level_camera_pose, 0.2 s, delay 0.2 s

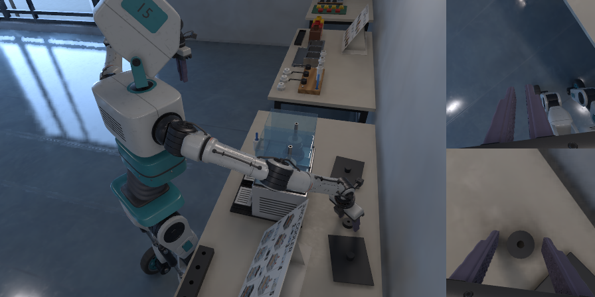R 440 1069 800, 30 94 17, 48 0 -88, 68. L -240 710 1425, 0 100 -1, 65 0 -76, 16. Base. Camera 1809, -4 63 77, 100 6 0
R610767450530594517548500412068 L440677606500600499565500424016 B500500500

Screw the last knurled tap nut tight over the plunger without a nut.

R610767450530594517548500412028
